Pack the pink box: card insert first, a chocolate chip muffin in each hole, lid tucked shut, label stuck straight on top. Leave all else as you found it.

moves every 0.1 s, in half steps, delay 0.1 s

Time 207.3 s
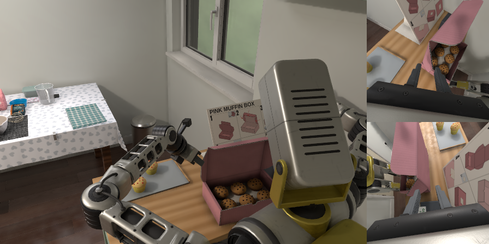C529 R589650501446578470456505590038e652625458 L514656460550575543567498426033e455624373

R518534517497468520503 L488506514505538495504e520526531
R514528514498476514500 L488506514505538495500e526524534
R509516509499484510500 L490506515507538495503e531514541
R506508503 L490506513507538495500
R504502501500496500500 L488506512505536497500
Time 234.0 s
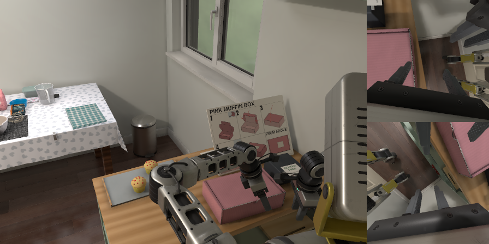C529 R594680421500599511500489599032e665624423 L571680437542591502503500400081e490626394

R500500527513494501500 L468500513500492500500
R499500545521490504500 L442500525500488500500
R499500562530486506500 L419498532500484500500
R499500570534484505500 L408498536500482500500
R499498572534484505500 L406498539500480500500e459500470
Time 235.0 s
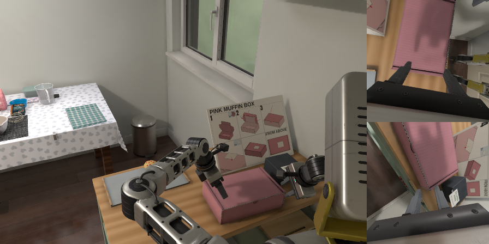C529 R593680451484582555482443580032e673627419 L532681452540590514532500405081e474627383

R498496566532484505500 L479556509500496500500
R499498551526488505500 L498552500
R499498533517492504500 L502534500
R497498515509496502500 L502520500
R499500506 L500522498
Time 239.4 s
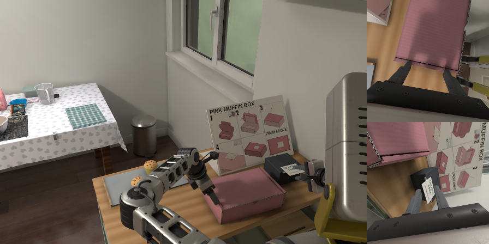C529 R613683478471550582483413547032e687664392 L528690453541590515535500406080e473633381

hold
R496512511
R494522520
R490526529
R489524533
R490522531
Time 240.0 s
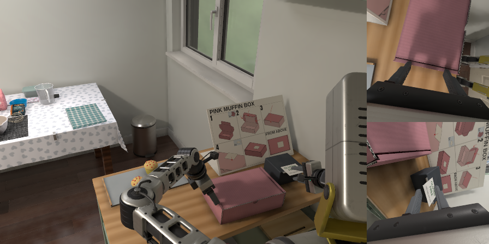C529 R612685480471550582483413547032e685666393 L528690453541590515535500406080e473633381

R493518524
R495510513
hold
hold
R500502502500500500489
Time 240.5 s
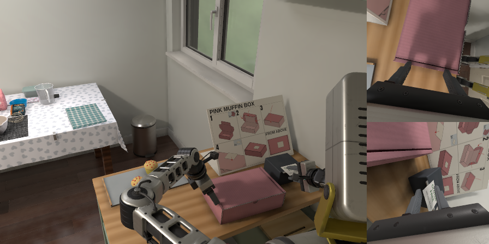C529 R610689486471550582483413547032e681669395 L528690453541590515535500406080e473633381

hold
hold
hold
R500502500500500500490
hold
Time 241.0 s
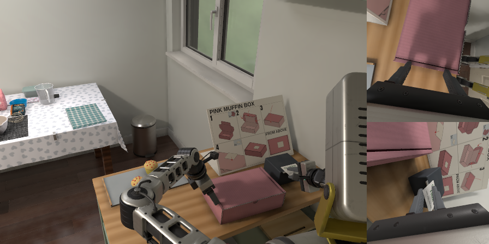C529 R610689486471550582483413547011e681669395 L528690453541590515535500406080e473633381

hold
R500500502
R500500502500500500489
hold
hold
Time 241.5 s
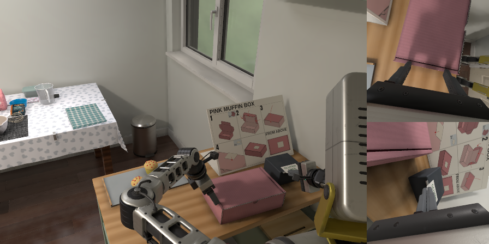C529 R611689485471550582483413547000e682669395 L528690453541590515535500406080e473633381

hold
hold
hold
R500500502498500502500
R500498502496500509500
R500496502494500518500
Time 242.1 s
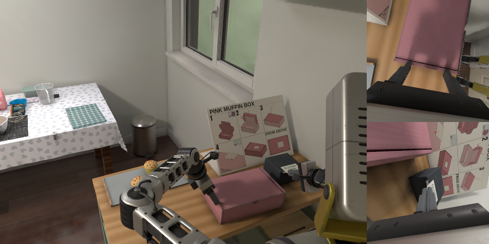C529 R611689485471550582484413547000e682669395 L528690453541590515535500406080e473633381

R500494502491500524500
R500492502492500528500
R500488502492500528500e510498490
R500484502494500522500
R500476500499500513500
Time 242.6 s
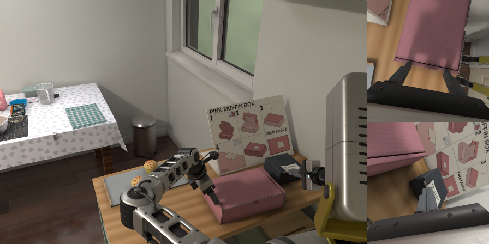C529 R611688485460549577502416555000e684667393 L528690453541590515535500406080e473633381

R497466497500500502500
R492458493500500490500
R483480489491498479500
R475482489486496472500
R468482484483496469500
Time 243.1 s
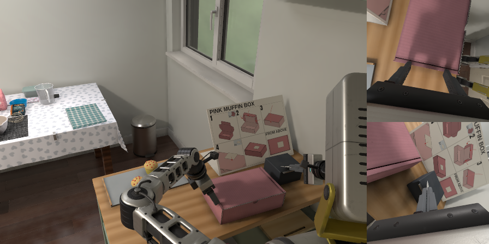C529 R610681484461553575501418558000e684664396 L528690453541590515535500406080e473633381

R466482483483496469500
R451484480484496471500
R429486476484496475500
R411488476486496481500
R403494478492498490500
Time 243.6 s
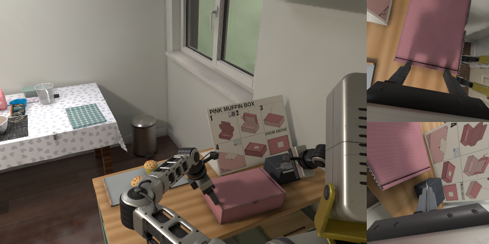C529 R597676478474572565478430568000e670662411 L528690453541590515535500406080e473633381

R399500477
R400504472502500502500
R401506468509500504500
R406510463513500505500
R421510466513500505500
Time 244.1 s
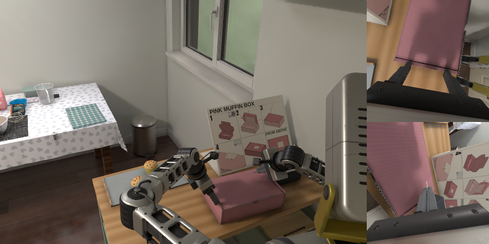C529 R571675470477573564475432569000e648665419 L528690453541590515535500406080e473633381

R443508473511500504500
R468506484507500503500
R487504495
hold
hold
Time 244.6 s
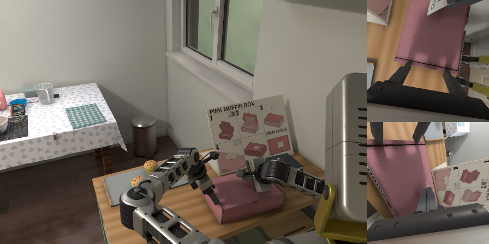C529 R558677463475567570477425563000e638668419 L528690453541590515535500406080e473633381

R498514502498500498500
R498526500494500499500
R498532498489500498500
R499532496485500495500
R499530496478500492500
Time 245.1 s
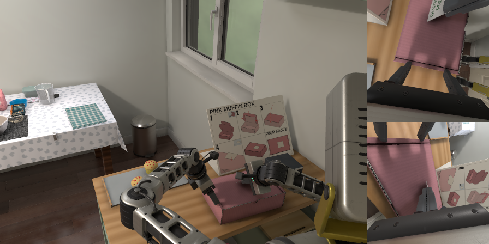C529 R558682463476571566476429566000e638669418 L528690453541590515535500406080e473633381

R501526496473500489500
R502518498469500488500
R500514500469500488500
R500514502469500488500
R500514502471500490500
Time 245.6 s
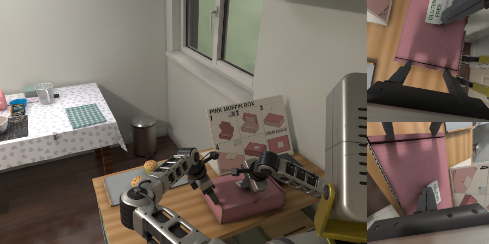C529 R558687462483587546470451582000e633667420 L528690453541590515535500406080e473633381

R500514502478500492500
R498510502485500495500
R500508500
R500506500498500498510
R498504502498500500507
